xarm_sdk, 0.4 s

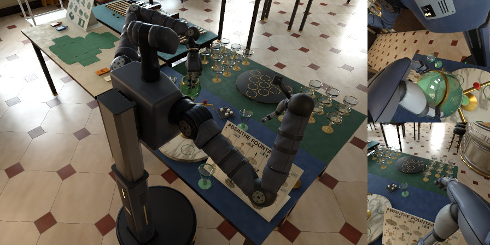R 330 -390 521, 0 50 -87, 100 0 0, 96, tips 15 -33 110, 21 126 110, 4 127 111, -13 127 107, -30 122 87. L 343 80 409, 1 0 -100, 62 79 1, 84, tips 15 2 125, 24 -97 126, 6 -97 125, -10 -40 59, -21 -39 53. Base. Camera -444 -698 1193, 50 52 -70, 73 -68 2
right.set_servo_cartesian([329.9, -389.9, 521.4, -179.9, -29.9, 90.1])
right.set_gripper_position(850)
right.move_thumb(15.4, -32.9, 109.8)
right.move_index(21.1, 126.1, 109.9)
right.move_middle(3.9, 126.7, 111.2)
right.move_ring(-12.6, 127.4, 107.5)
right.move_little(-29.7, 122.1, 87.0)
left.set_servo_cartesian([343.5, 79.6, 408.7, 179.5, 0.2, 141.7])
left.set_gripper_position(741)
left.move_thumb(14.8, 2.0, 124.8)
left.move_index(23.7, -96.7, 126.1)
left.move_middle(5.5, -96.7, 125.4)
left.move_ring(-9.8, -40.4, 58.7)
left.move_little(-21.1, -39.3, 52.9)
base.move(0.0, 0.0, 0.0)

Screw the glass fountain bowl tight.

right.set_servo_cartesian([329.8, -390.4, 521.2, -179.9, -29.9, 90.1])
right.move_thumb(14.8, -32.9, 109.2)
right.move_index(20.9, 126.5, 109.3)
right.move_middle(3.9, 126.4, 111.5)
right.move_ring(-12.6, 127.6, 107.4)
right.move_little(-29.5, 122.3, 87.0)
left.set_servo_cartesian([342.9, 78.9, 407.5, 179.7, -0.5, 94.0])
left.set_gripper_position(612)
left.move_thumb(14.9, -15.9, 125.8)
left.move_index(23.1, -89.0, 127.1)
left.move_middle(6.0, -89.3, 125.5)
left.move_ring(-9.8, -41.8, 56.9)
left.move_little(-21.3, -40.8, 51.3)
base.move(0.1, 0.0, 0.0)
